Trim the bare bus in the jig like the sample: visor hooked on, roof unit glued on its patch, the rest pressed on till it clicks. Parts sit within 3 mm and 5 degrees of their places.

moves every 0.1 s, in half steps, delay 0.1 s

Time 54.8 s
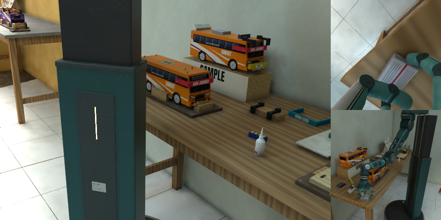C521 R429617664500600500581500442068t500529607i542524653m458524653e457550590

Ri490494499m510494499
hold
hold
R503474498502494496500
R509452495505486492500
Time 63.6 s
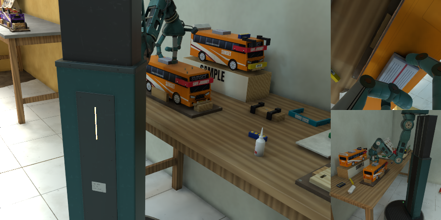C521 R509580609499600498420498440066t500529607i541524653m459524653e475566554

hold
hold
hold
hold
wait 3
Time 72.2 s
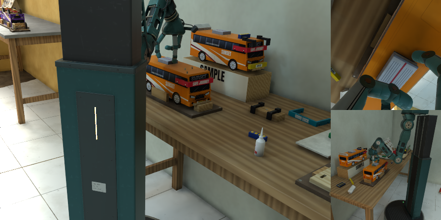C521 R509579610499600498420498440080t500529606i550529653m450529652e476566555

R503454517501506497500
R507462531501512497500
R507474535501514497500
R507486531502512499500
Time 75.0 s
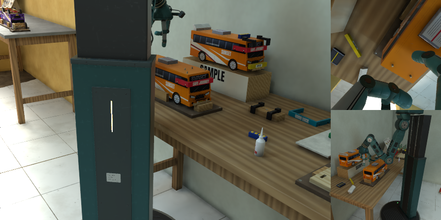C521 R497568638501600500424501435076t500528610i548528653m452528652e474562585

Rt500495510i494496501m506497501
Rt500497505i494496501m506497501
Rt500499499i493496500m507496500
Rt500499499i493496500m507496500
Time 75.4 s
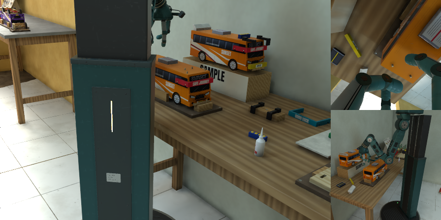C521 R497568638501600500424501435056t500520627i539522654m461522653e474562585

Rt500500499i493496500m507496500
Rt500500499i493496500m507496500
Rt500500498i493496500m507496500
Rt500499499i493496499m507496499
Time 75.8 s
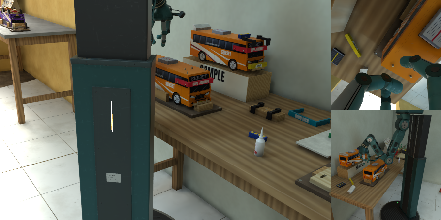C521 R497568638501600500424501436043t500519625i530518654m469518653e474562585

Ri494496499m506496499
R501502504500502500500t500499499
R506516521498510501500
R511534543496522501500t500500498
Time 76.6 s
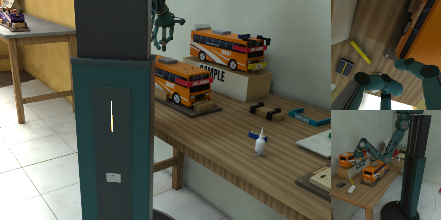C521 R501579652500600497410499456031t500519621i522513653m477513652e475559593

R515584580506548498500
R511574565508542499500t500500501
R505562539506528500500
R502548516504512499500t500500502
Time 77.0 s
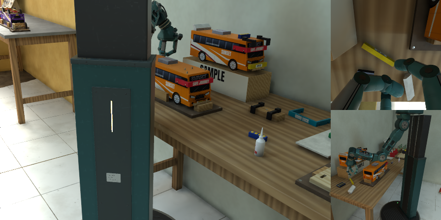C521 R504597669500600498401499489031t500519620i522513653m477513652e476552604

R500528504
Rt500500502
Rt500500502
Rt500500503
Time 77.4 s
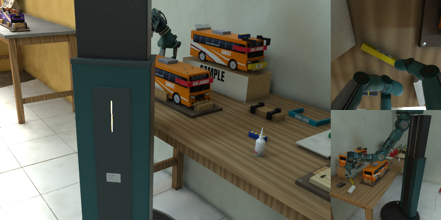C521 R505604671500600500400500495031t500520622i522513653m477513652e476551606

R500502500t500500503
R501512497t500500503
R501524497t500500503
R501532497t500499503
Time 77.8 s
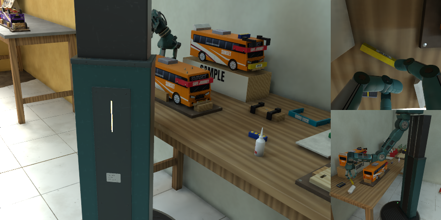C521 R505606671500600500400500495031t500520626i522513653m477513652e476551605

R502536499
R502536499t500500499
R500532500
R500526500
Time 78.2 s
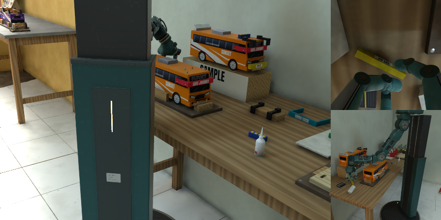C521 R505613671500600500400500495031t500519628i522513653m477513652e476551605

R500518500t500500498
R500510500
Rt500499499
Rt500500499
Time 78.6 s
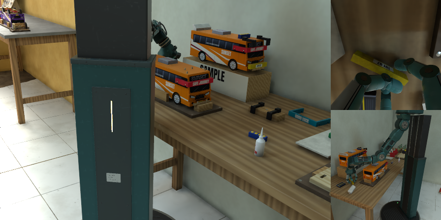C521 R505617671500600500400500495031t500519626i522513653m477513652e477551605

Rt500500498
Rt500501498i496498501m504498501
Rt500501498
Ri496498501m504498501
Rt500501500i496497501m504498501
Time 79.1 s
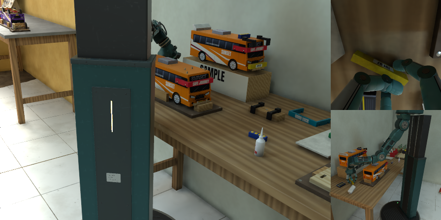C521 R505617671500600500400500495027t500520623i520511654m480511653e477551605

Rt500500501i495497500m505497500
Rt500499502i494496499m506497499
Rt500499502i494497498m506496498
Rt500499503m505497499
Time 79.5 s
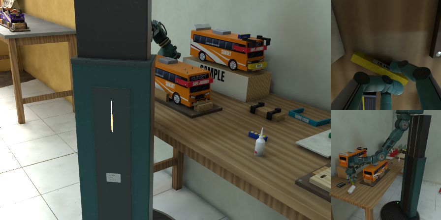C521 R505617671500600500400500495019t500520624i514508654m485508654e477551605

Rt500500503i493496497m507496498
Rt500499503i492496497
Rt500499502m508495496
Ri491495496m509495496
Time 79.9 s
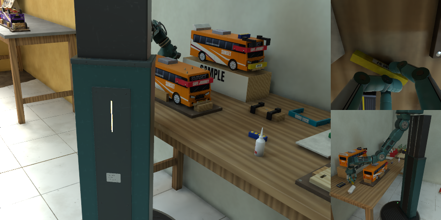C521 R505617671500600500400500495016t500519628i513508654m487508654e477551605

Rt500501498i491495495m509495495
R500498500
R500496500502496499500
R500494500502488499500
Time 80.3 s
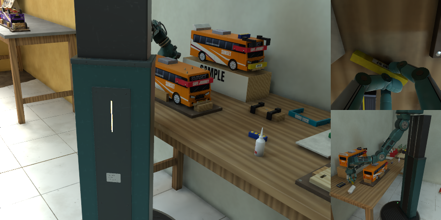C521 R505617671500600500400500494016t500519627i513507653m487507654e476551605

R498492501500480500500
R499494503500474500500
R499498503500470500500
R499498503500470500500
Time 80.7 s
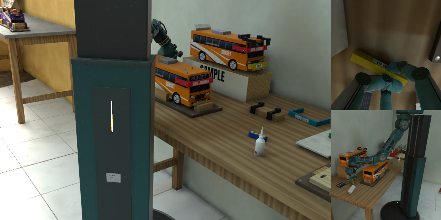C521 R505615671500600500402500478016t500520627i513507653m487507654e476553603

R500500500500478500500
R500504500500484500500
hold
hold
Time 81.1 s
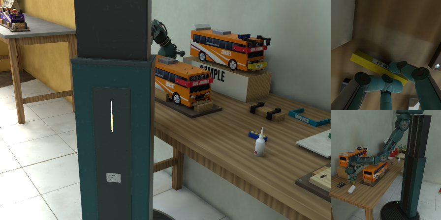C521 R505616671500600500407500463016t500520627i513507653m487507654e476554600

hold
hold
Rt500495508i504502500m496502500
Rt500495507i506504501m494504501
Rt500497503i510506504m490506504
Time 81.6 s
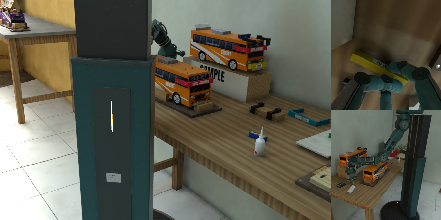C521 R505616671500600500407500463017t500518629i514508653m486508654e476554600

Ri510506503m490506503
Ri510506503m490506503
Rt500499499i510506502m490506502
Ri510506502m490506502
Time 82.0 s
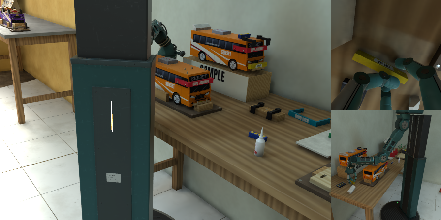C521 R505616671500600500407500463032t500515632i525514657m475514657e476554600

Rt500500498i510506501m490506501
Rt500501498i510506501m491505501
Rt500501497i509505500m491505500
Rt500501499i508505500m492505500
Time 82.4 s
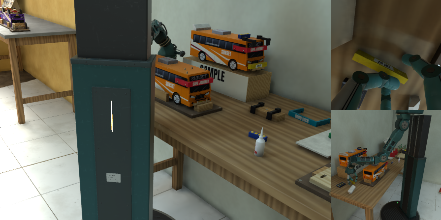C521 R505616671500600500407500463051t500515630i537522659m463521659e476554600

Rt500501498i507504499m493504499
R500496500t500500499i507504499m493504499
R498472501501504502500i507504499m493504499
R497450503504510505500t500499499i507504498m493504498
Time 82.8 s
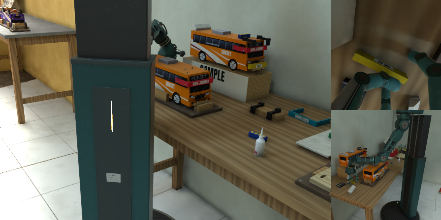C521 R505615671500600500407500463066t500516628i546527658m454527659e476554600

R495454509512530514500i507504498m493504498
R493470514518552523500t500500498i507504498m493504498
R494484517519564527500t500501498i508505498m492504498
R497494520521570526500i508505498m492504498
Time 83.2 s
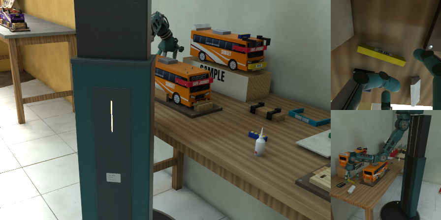C521 R503606674490599512401491490080t500516626i556532656m445532656e478553601

R502500521520572524500i507504498m493504498
R507498523520572522500i507504497m493504497
R511498522519574520500t500500501
R512498519519574520500
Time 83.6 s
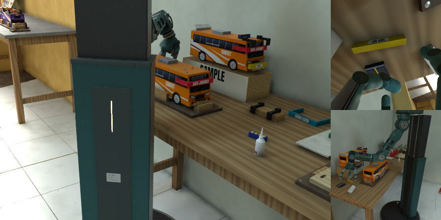C521 R503606679485594532410474534092t500516625i564537654m437536654e480552602

R513498516516574519500t500500502
R512496514516574517500
R507496512515576516500t500500502
R501496508515576516500t500500501
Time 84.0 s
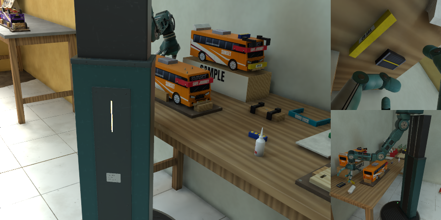C521 R506605683496587550445456571096t500516627i567538652m434538652e481552603

R494494507515576516500t500499499
R489494504515576516500t500499499
R483496500513576516500
R478496498511574517500t500500498
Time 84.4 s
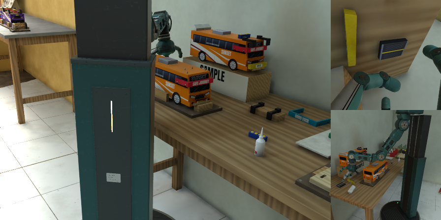C521 R506604685517581556497444583096t500516627i567538652m434538652e480552603

R476496499511574517500
R476496499511576517500
R480496497511578517500
R484496498511576517500
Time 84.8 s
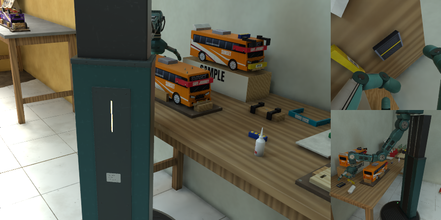C521 R501603684537580547547440565096t500516625i567538652m434538652e477552603

R488496498509576518500
R495496498507576519500t500500501
R500496496507576519500
R504494494507576519500t500500501
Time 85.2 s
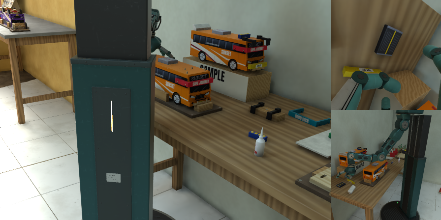C521 R499602683549583527581445522096t500516625i567538652m434538652e476550606

R506492493506576519500t500500501
R510492492504576520500t500500502
R511492491504576520500t500500502
R512490493505576522500
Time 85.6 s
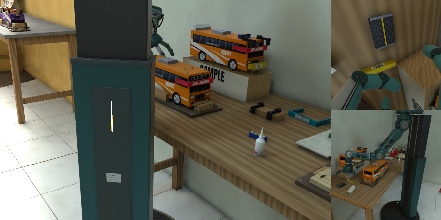C521 R500601681545589503586458471096t500516627i567538652m434538652e478548609

R511492496503574525500t500500498
R512494497503572525500t500500499
R512502502503568523500t500500499
R510512503504558520500t500500498
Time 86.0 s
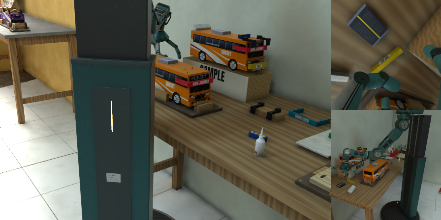C521 R502599680525596485562472427096t500516626i567538652m434538652e482545612

R508524503503542514500
R504534500501524508500
R502524499501510504500
hold
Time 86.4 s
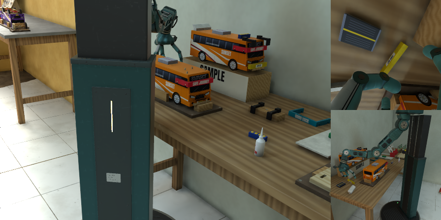C521 R503604680508598481538479410096t500516624i567538652m434538652e486544612

Rt500500501
hold
R500502500t500500501
R500512500t500500502
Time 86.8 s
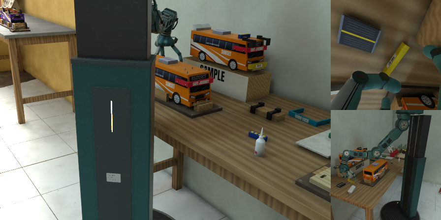C521 R503605680508598481537480409096t500516625i567538652m434538652e486544612

R500524500t500500502
R500534500499502498500t500500502
R500538500
R500536500t500500498
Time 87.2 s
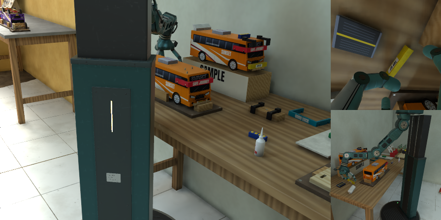C521 R503611680508598481536479409096t500516628i567538652m434538652e486544612

R500532500t500499499
R500526500t500499499
R500518500t500500498
R500510500
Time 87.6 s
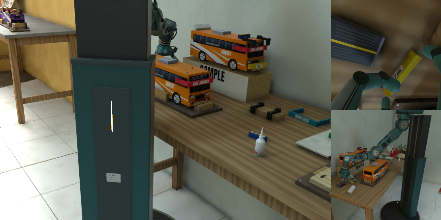C521 R503618680508598481536479409096t500515626i567538652m434538652e486542613

hold
hold
hold
Rt500489521i495497500m505497500
Rt500480528
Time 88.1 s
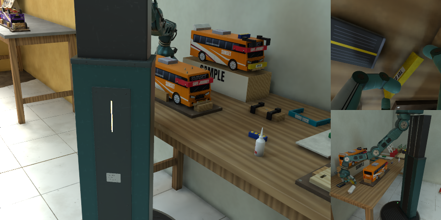C521 R503618680508598481536479409096t500516625i566538652m434538652e486542613

Ri495497500m504497500
Ri495497500m505497500
Ri495497500
Ri495497500m505497500
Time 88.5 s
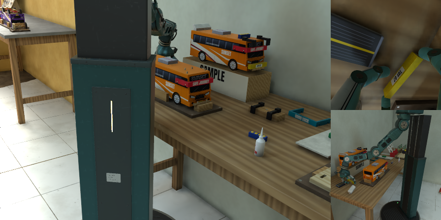C521 R503618680508598481536479409075t500500650i560534652m441534652e486542613

Rt500504500i494497501m505497501
Rt500511495i483490501m517490501
Rt500518490i470483499m530483499
Rt500518488i465480497m536479497
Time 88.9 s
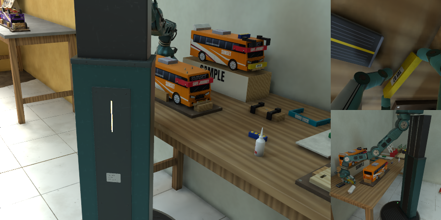C521 R503618680508598481536479409077t500507647i558533652m442533652e486542613

Rt500510493i465480497
Rt500502498
Rt500498501
E498500
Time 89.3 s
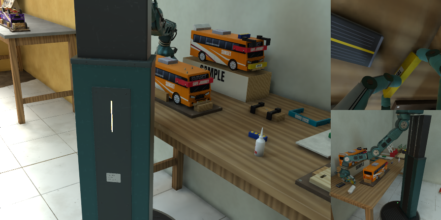C521 R503618680508598481536479409085t500520639i557533652m443533653e486542614

E485500
E467500
E456500
E464500
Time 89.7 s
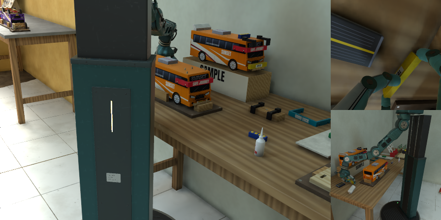C521 R503618680508598481536479409084t500519640i557533652m443533653e486542614

hold
hold
hold
hold
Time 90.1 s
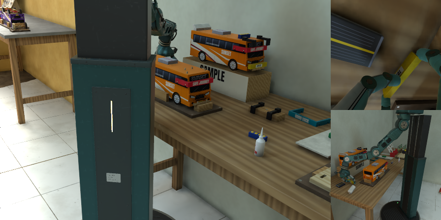C521 R503618680508598481536479409084t500519640i557533652m443533653e486542614

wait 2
R500474504502496499500
R503444508501490494500
R506420517505476485500
R507442515505478485500
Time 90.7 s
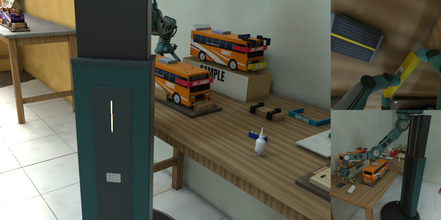C521 R504612681511598482539479410084t500519640i557533652m443533653e485543613

R503478505
hold
hold
R500500500500500500500
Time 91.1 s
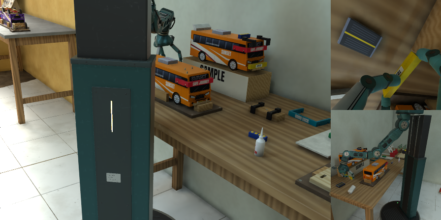C521 R505605682519597485546478414084t500519640i557533652m443533653e484544612

hold
hold
hold
hold
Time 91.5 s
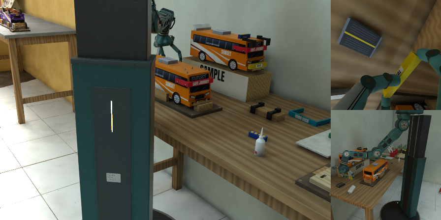C521 R505605682519597485546478414084t500519640i557533652m443533653e484544612

hold
hold
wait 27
R500482493499486491500
R501462483497472481500
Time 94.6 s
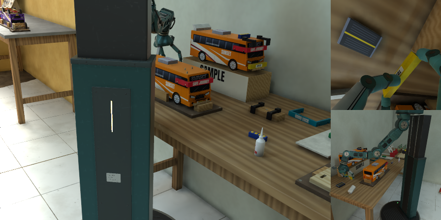C521 R505605682519597485546478414084t500519640i557533652m443533653e484544612

R500448467495458470500
R502442451495448463500
R507444439497438462500
R512452433498434463500
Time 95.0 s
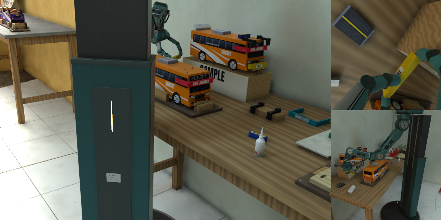C521 R506595676542591493563466431084t500519640i557533652m443533653e479551605

R515464434500430467500
R517474440501430468500
R517478444505430471500
R516480450509430473500
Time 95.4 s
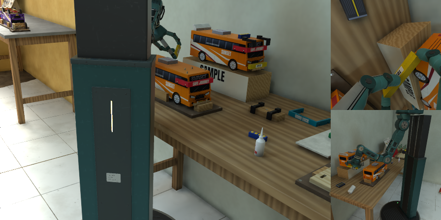C521 R509586663560577522579448468084t500519640i557533652m443533653e475561587

R516478457511430472500
R515472464514432470500
R517464468516436469500
R520458468516442466500
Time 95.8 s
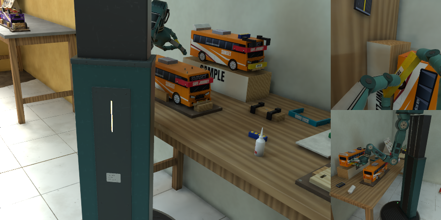C521 R512580655553561559574433504084t500519640i557533652m443533653e474566568

R526452470516446462500
R534446467516450457500
R541444460513454454500
R546444452510458449500
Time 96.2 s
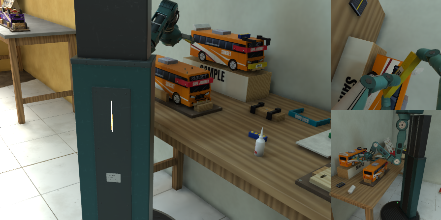C521 R519567647534537586542412521084t500519640i557533652m443533653e471567559

R552450444505462445500
R557458436497466443500
R561466424490470440500
R565476412483472440500
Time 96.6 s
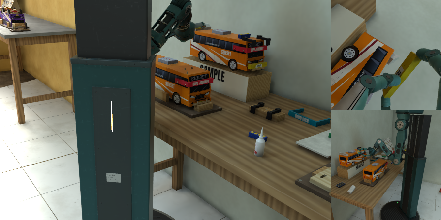C521 R528557636522524594503403524084t500519640i557533652m443533653e472567558

R566488402474476443500
R563500394468480449500
R557512388463482457500
R552520387459484465500
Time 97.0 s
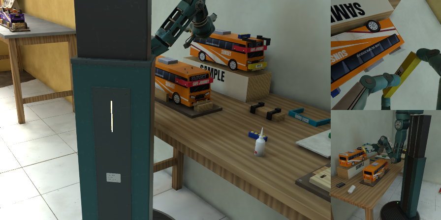C521 R542554615515533593458417536084t500519640i557533652m443533653e479566558

R545530387454488472500
R537538387454490479500
R528546388451492490500
R521554390450494499500
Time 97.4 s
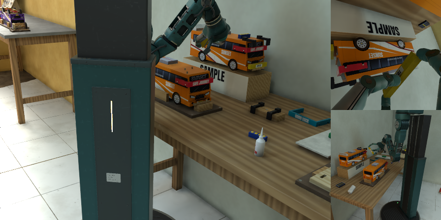C521 R552561589515557580438442553084t500519640i557533652m443533653e486565555

R509562395448494507500
R499570401446496515500
R486580410443498526500
R474588424442498532500
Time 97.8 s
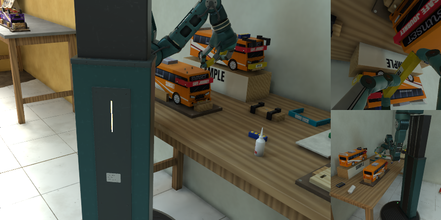C521 R554575565509584554437463568084t500519640i557533652m443533653e489565553

R464588450448498530500
R460584473461498525500
R466568495476498515500
R478550507489498505500
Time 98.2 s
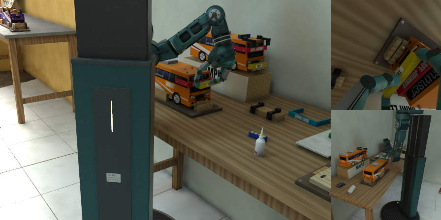C521 R546594552488597522442476578084t500519640i557533652m443533653e485566555

R491526508
R498508504
hold
hold
